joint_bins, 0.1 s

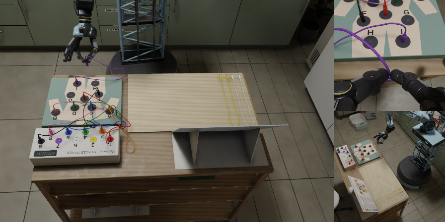R joints 32 56 -21 131 -43 -56 106, 510 -374 889, 65 -12 -75, -20 -98 -2, 1, tips 0 -13 176, 30 95 176, 0 11 178, -30 94 176. Torso joints 653. Base. Camera 1691 -246 1970, -58 16 -80, 19 98 6

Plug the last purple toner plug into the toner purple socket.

126 119 128 127 122 137 136 0 128 128 128 128 128 128 128 128 128 128 128 128 128 128 128 128
